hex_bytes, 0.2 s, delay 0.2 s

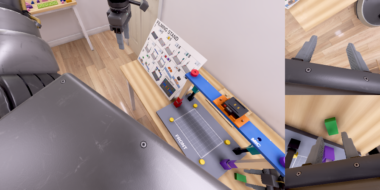R 437 594 -43, -25 97 7, -29 0 -96, 38. L -78 319 461, 0 100 0, -23 0 -97, 64. Base. Camera 633, 0 86 51, 100 0 0

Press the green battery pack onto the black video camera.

82B80A895800800800A768008008008008008006AB800800800
